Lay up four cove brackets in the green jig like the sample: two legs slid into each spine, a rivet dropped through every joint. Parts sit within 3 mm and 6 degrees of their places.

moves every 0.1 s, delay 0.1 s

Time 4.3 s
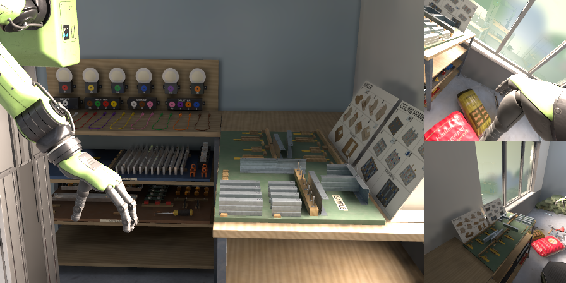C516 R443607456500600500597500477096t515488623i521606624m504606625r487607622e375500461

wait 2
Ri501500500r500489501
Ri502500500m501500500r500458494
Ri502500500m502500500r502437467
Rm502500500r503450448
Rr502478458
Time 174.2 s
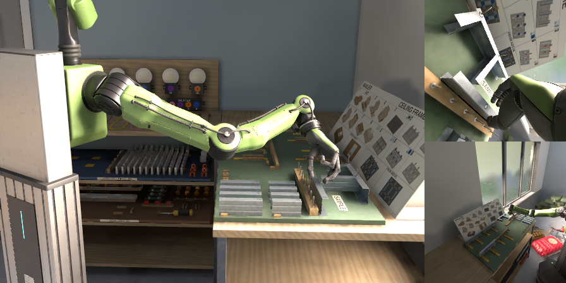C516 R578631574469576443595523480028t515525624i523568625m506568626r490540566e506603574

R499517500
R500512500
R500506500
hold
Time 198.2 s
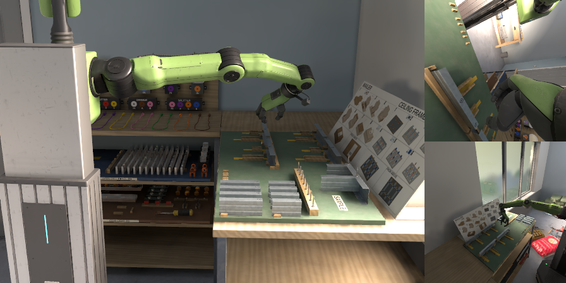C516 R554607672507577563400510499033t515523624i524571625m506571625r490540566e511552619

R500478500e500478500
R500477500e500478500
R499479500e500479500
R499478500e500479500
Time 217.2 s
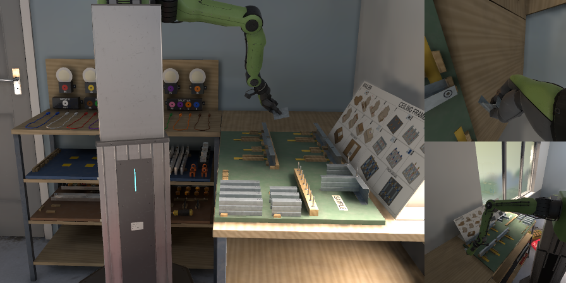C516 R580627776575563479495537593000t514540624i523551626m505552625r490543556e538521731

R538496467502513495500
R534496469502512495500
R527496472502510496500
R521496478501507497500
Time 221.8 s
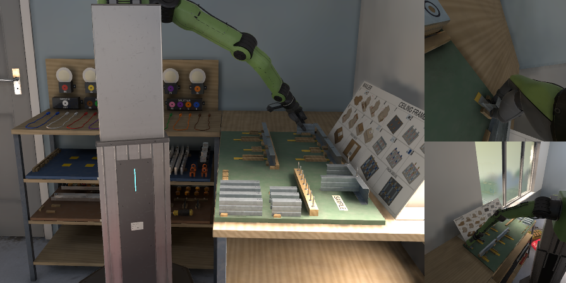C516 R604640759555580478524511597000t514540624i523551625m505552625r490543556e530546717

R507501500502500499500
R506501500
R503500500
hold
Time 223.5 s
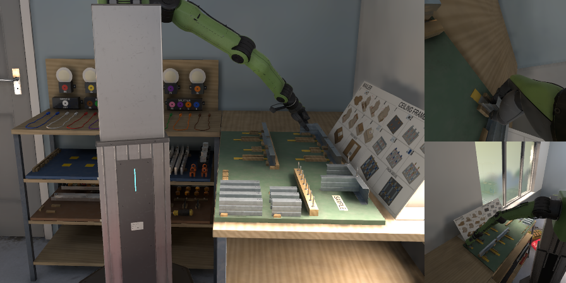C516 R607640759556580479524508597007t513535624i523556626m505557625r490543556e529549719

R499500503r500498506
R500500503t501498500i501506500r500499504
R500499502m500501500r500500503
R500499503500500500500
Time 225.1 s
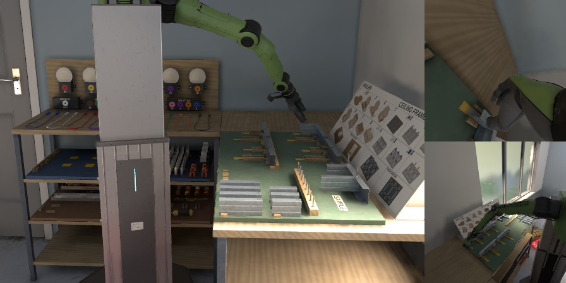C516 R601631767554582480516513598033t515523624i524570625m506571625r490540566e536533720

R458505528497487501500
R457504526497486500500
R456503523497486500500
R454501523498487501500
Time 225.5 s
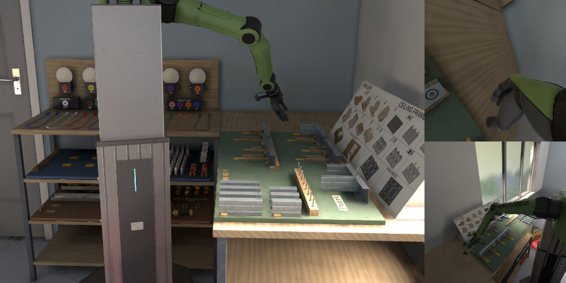C516 R583633779557581487497518598033t515523624i524570625m506571625r490540566e537531723

R453499521498487501500
R453498518498486500500
R453496516498486500500
R452494514498486500500
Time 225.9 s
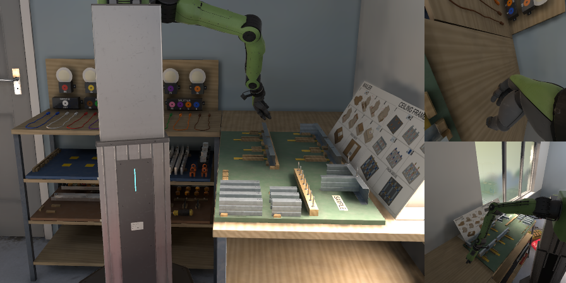C516 R563633789558581496477521595033t515523624i524571625m506571625r490540566e537529725

R452493512498486500500
R452492509499486500500
R452491507499487499500
R454490505499487499500
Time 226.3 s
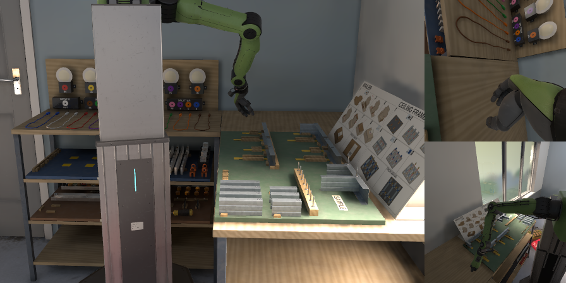C516 R543630795558581506458524587033t515523624i524571625m506571625r490540566e537526728

R463491503499489500500
R475493501499493500500
R487496501500496500500
hold
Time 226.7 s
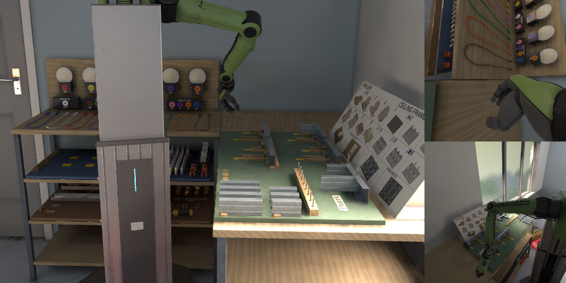C516 R526626797558580514445525579033t515523624i524571625m506571625r490540566e538525730

hold
hold
hold
B500500499
B500500493
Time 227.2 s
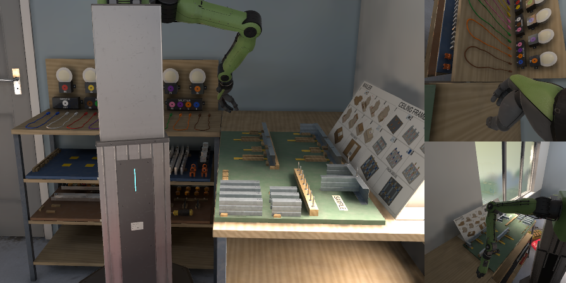C516 R526626797557580515444525579033t515523624i524571625m506571625r490540566e537525730

B500500480
R500500499 B500500465
B500500452
R501500498 B500500441
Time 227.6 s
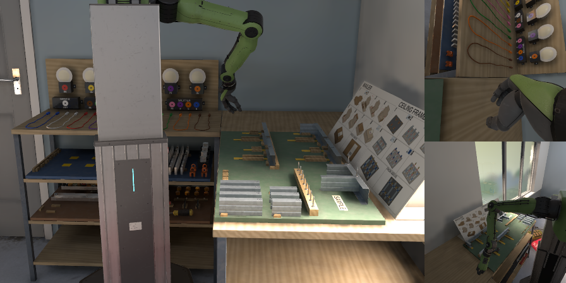C516 R529626793558580513447525581033t515523624i524571625m506571625r490540566e539525723

R501500499500501500500 B500500433
B500500428
B500500427
R499500500 B500500427
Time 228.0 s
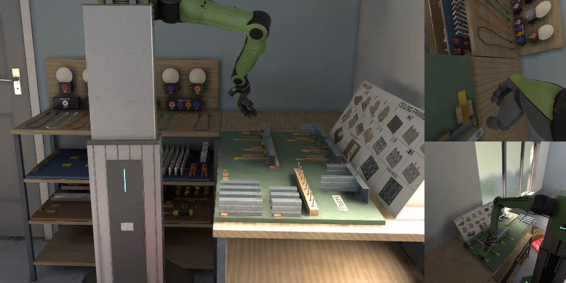C516 R548626767559580500466525590033t515523624i524571625m506571625r490540566e543525699

B500500431
B500500437
B500500446
B500500458
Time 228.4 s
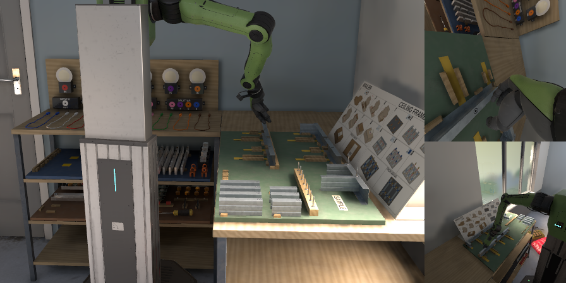C516 R559626741558580489483525595033t515523624i524571625m506571625r490540566e541525673

B500500471
B500500485
R499499502500499500500 B498500495
B492500499
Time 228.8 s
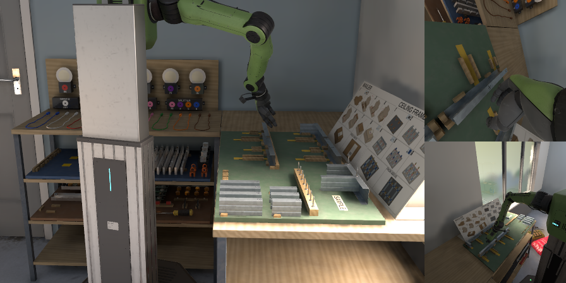C516 R564626724557580482495525597033t515523624i524570625m506571625r490540566e538526661

R499499500500500500500 B483500497
B473500493
R499499496 B465500490
B457501487
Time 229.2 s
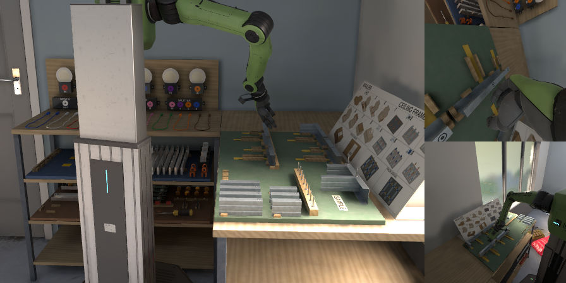C516 R562626718556580482495526597033t515523624i524571625m506571625r490540566e536525654

B451501485
B445501485
B440501485
B436501482
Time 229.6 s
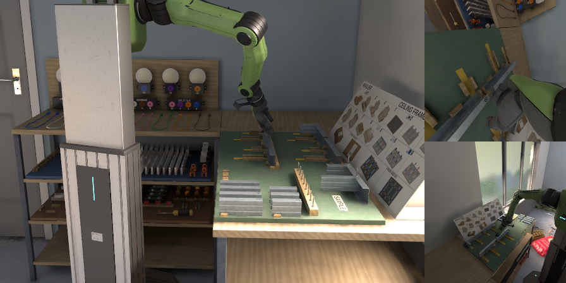C516 R556626691556581479499525597033t515523624i524571625m506571625r490540566e527525629

B433501481
B430501480
B429501480
B430501480
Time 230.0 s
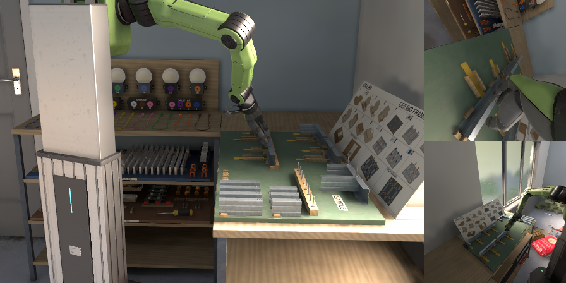C516 R546626656554581476505525597033t515523624i524571625m506571625r490540566e514525595

B432501480
B434501481
B437501482
B442501483
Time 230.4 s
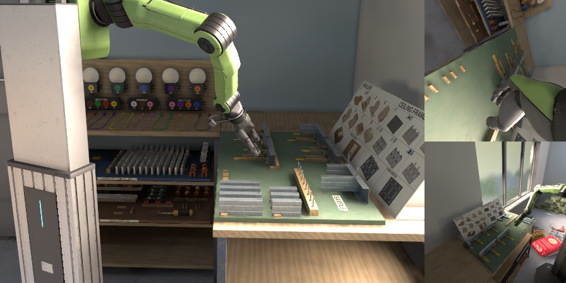C516 R533626620553581473510525596033t515523624i524571625m506571625r490540566e497525562

B447501484
B454501487
B461501490
B468501492
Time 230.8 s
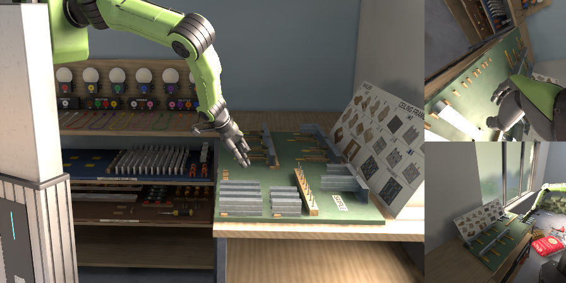C516 R522626592552581471515525596033t515523624i524571625m506571625r490540566e483525536

B477500494
B486500497
hold
hold
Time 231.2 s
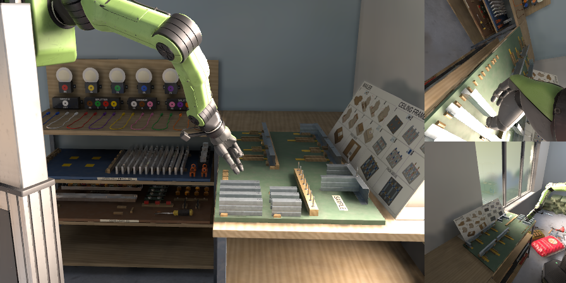C516 R516626580551581470517525595033t515523624i524571625m506571625r490540566e477525525

hold
hold
hold
hold
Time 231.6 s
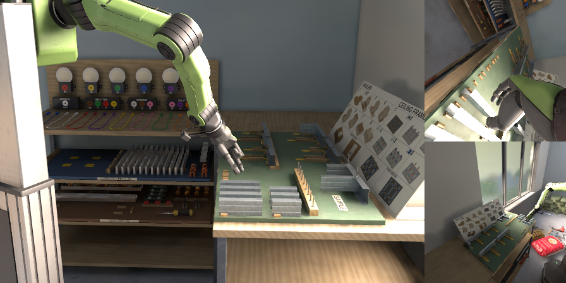C516 R517626581551580470517525595033t515523624i524571625m506571625r490540566e477525525

hold
hold
hold
hold
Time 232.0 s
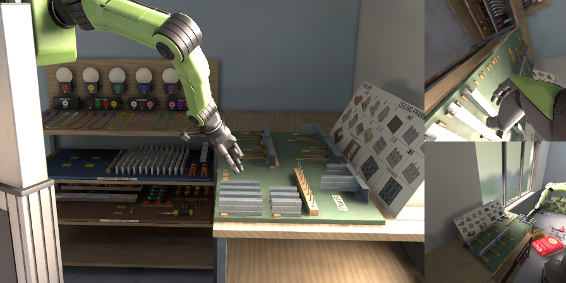C516 R516626580551580470517525595033t515523624i524571625m506571625r490540566e477525525

hold
R499502504502500499500t500503500i500499500m500499500
R498507508504500497500t501510498i499496499m500496499r500500499
R498514505504500497500t500503500i500499500m500499500r499500500
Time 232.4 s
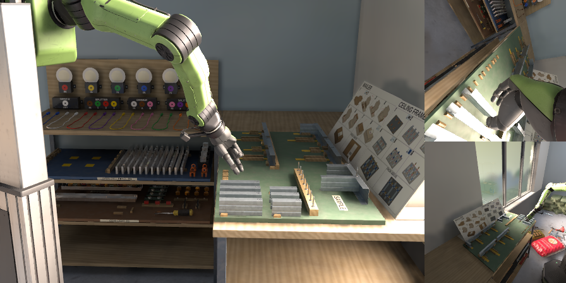C516 R516626581551581471517524596032t515523624i524570625m506571625r490540566e475527524

R499519502503500497500t501509498i499495499m500496499r500500498
R500521501502500497500t499496501i500500501m500500501r500500501
R500520501501500498500
R500516501500499498500r500500501
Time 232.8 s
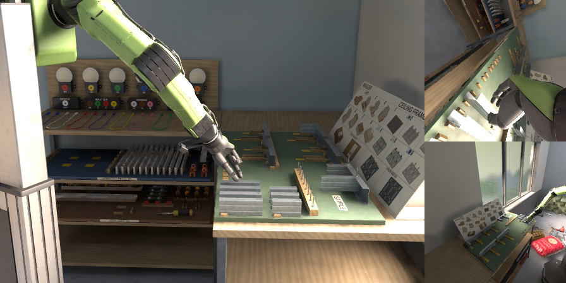C516 R516633582555580474518519597021t516531623i523567625m506567624r490540565e463544519

R500511501t500498500
R500506501
R500502500
hold
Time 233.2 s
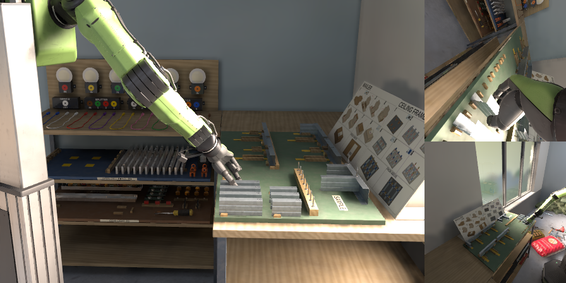C516 R516639583557578475518518597028t515526624i523568626m506568625r490540566e458551520

hold
Rt500504500i500494500m500495500
R499501499t500505500
R499501498500501501500i500493499m500494499
R500501498t500504500i500493499m500494499
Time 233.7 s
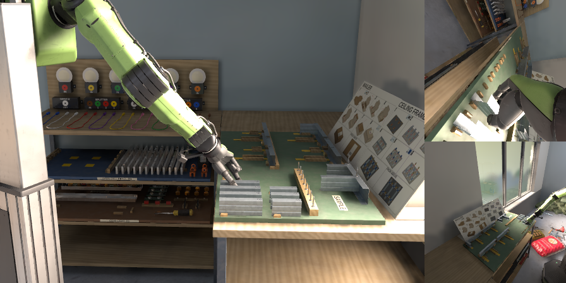C516 R516639582557578475518518597021t515528624i523564626m506565626r490540566e458551520

R500501498t500503500i500494500m500495500
R500501498t500503500m500496500
R500501498t500504500i500495500m500496500
R500501498t500504500i500494500m500495500
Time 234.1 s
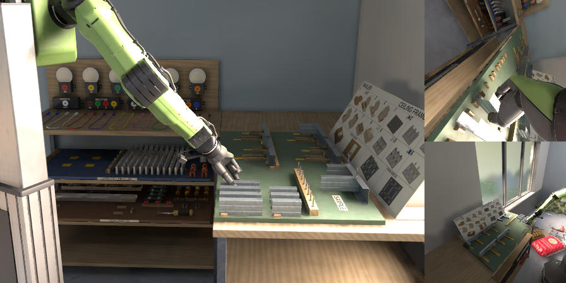C516 R516640581556579474519518597010t515532624i524557626m506558625r490540566e458551520

Rt500504500
Rt500504500m500496500
Rt500505500m500496500
Rt500504499i499496499m500499499
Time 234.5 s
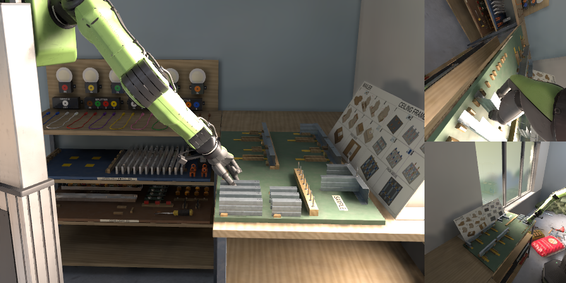C516 R516640581556579474519518597001t515536624i524552626m506553625r490540566e457551520

Rt501512495i498492497m500496497r500500497
Rt502519492i497489495m500493495
Rt502520492i497489495r500500497
Ri497489495m499492496r500500497
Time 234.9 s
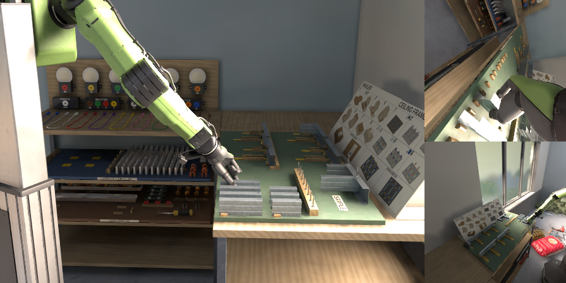C516 R516640581556579474519518597000t515538624i523550625m506551624r490540564e457551520

hold
Rm499493497r500500497
Rt503520492r500501497
hold
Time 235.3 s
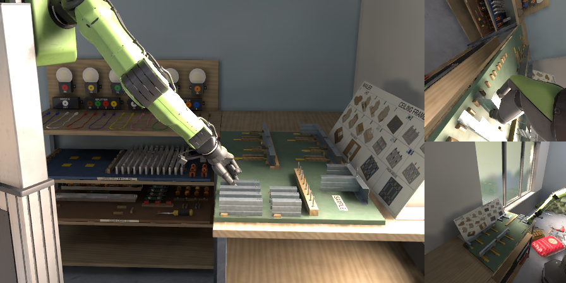C516 R516640581556579474519518597000t515539624i523550625m506551624r490540560e457551520

R500499500r500501497
R500495500
R500490500500500501500
R500485501499500501500r500501499
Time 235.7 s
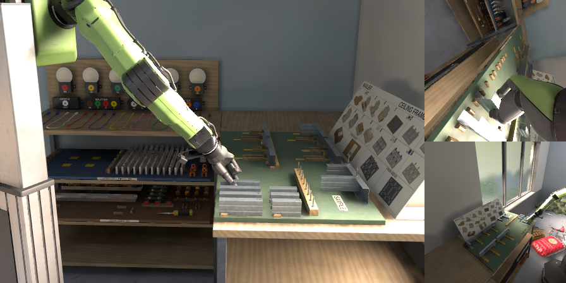C516 R516639581556579474519518597000t515539624i523550625m507551624r490542557e458550520

R499482501498500501500
R500477502496501501500
R500473502495501500500
R500474502494501500500
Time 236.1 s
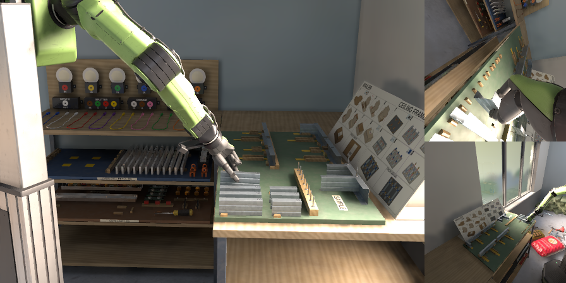C516 R516631581555579472519521596000t515539624i523550625m507551624r490542556e466539520

R499477502494501500500
R499483502495501500500
R499489502497501499500
hold
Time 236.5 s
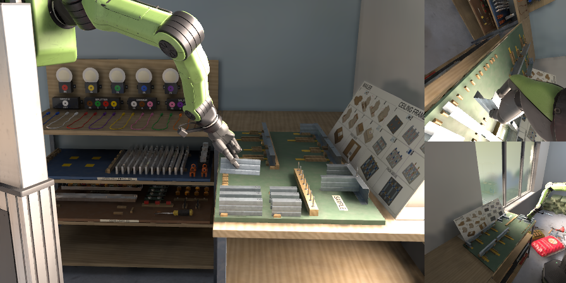C516 R516622582554576465520529594000t515539624i523550625m507551624r490542556e479523527

R500498500
R500499499
hold
R500499500500500500500
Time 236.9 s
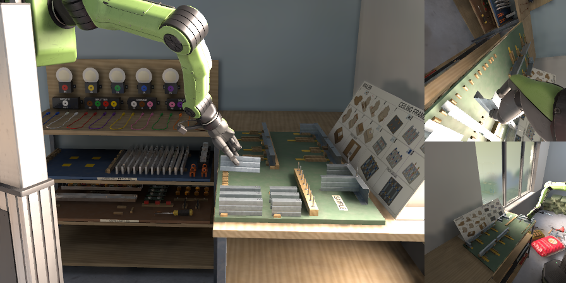C516 R516620582555575464521530593000t515539624i523550625m507551624r490542556e480521528

hold
R499500500
R499500500
hold
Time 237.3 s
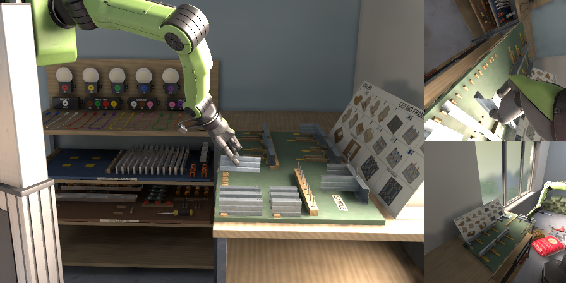C516 R516620582555575463521530593000t515539624i523550625m507551624r490542556e481521528

hold
R500497501499500500500t504520492r500501500
R500494501498500500500
R498491502497501498500
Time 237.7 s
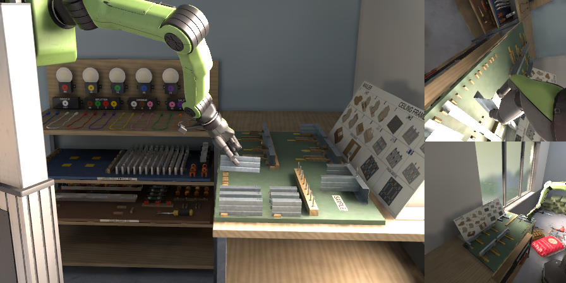C516 R516620582555575463521530593000t515539624i523550625m507551624r490543556e481520529

R497488504496501496500
R494482507496501494500
R491478510496501493500
R492479509497501493500
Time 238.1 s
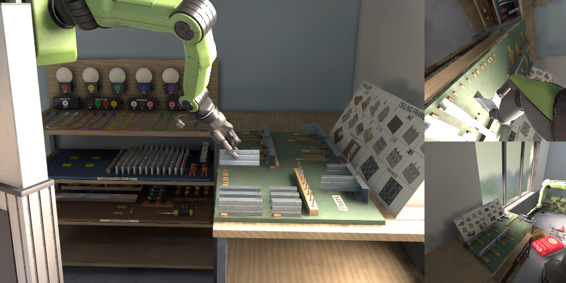C516 R515615584558570458524534591000t515539624i523550625m507551624r490543556e486514535

R494484507498501495500
R497491504499500497500
hold
hold
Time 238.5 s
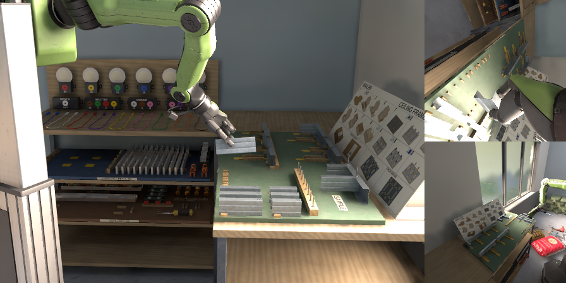C516 R512607587563564456527535590000t515539624i523550625m507551624r490543556e489511540

hold
hold
R500500500 B500500497
B500500484
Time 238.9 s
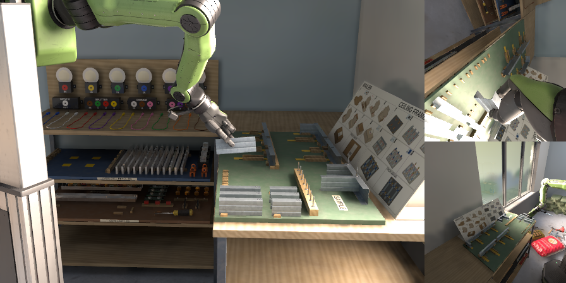C516 R512607587563564456527535590000t515539624i523550625m507551624r490543556e488511539

B500500466
R499500498 B500500450
B500500439
R499500499501501500500 B500500434
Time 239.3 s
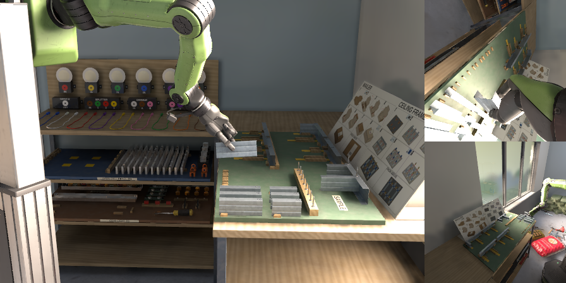C516 R512608574559564450535535587000t515539624i523550625m507551624r490543556e483512528

B500500434
B500500440
Ri498490496 B500500451
B500500466
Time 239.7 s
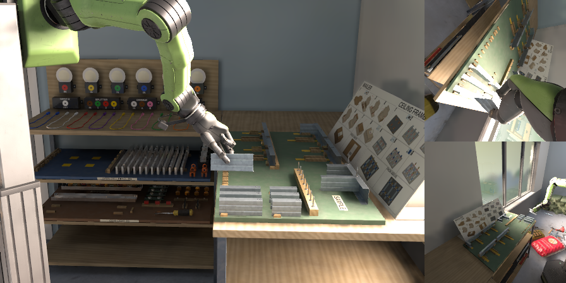C516 R508608548549564441550535579000t515539624i523550625m507551624r490543556e469512506

B500500483
R501499502 B503500499
B510500513
B519500524
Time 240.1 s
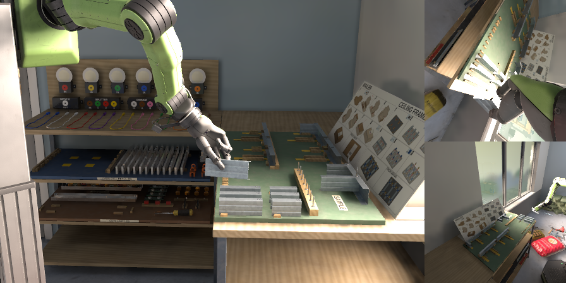C516 R504607537544564437557534575000t516539624i525549625m507551624r490543556e465512500

R502501503499499500500t504521491i496491496 B529501534
B538502543
B545502551
R501500503 B551503557
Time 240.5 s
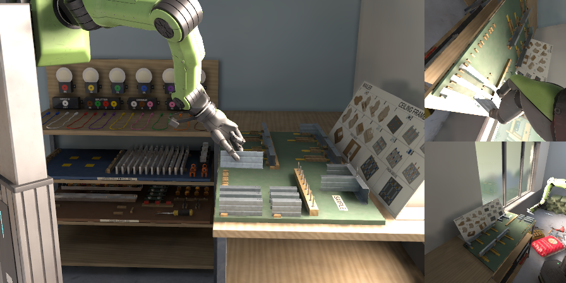C516 R517607558550564442549535580000t516539624i525550625m507551624r490543556e481512517

B557503565
B563504571
B566505574
B568505577
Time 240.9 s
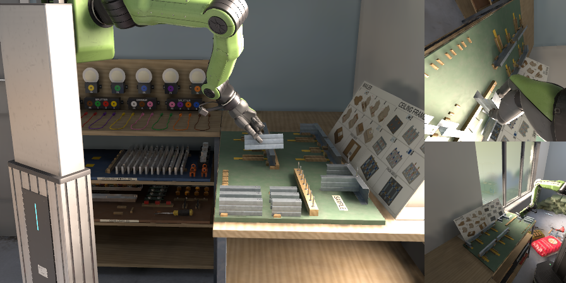C516 R535607597559564451535535587000t516539624i524550625m507551624r490543556e510512557

R499499502500500500500 B570505577
R498499501 B569505577
B568505577
B565505573
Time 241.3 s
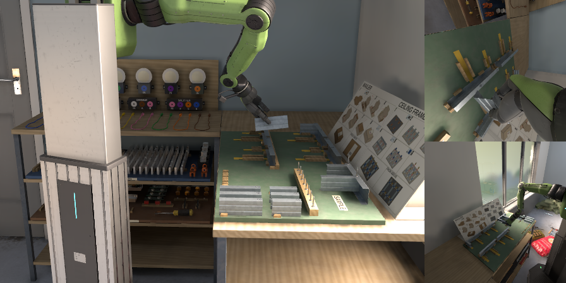C516 R550608665570564468510535593000t516539624i524550625m507551624r490543556e534512613

B562505569
B556504562
B550503554
B543503547
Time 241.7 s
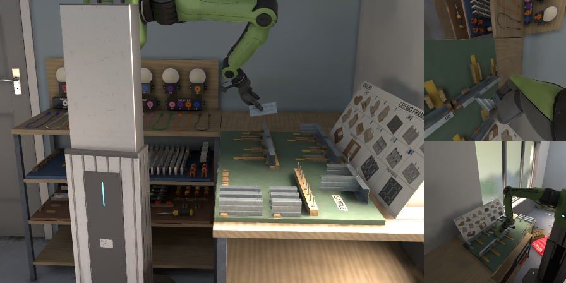C516 R548608722575564484490535593000t516539624i524550625m507551624r490543556e543512667

B535502540
R500499498 B527502529
R500499497 B518501518
B508501508
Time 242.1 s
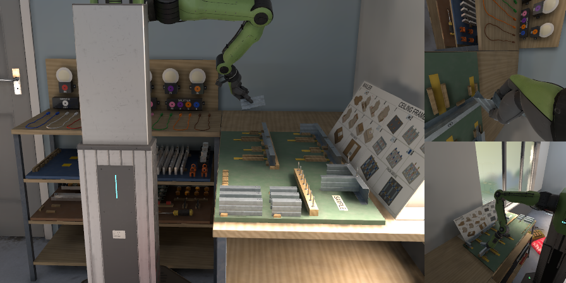C516 R541608751576564492480535591000t516539624i524550625m507551624r490543556e543512698

hold
hold
R500499499
hold
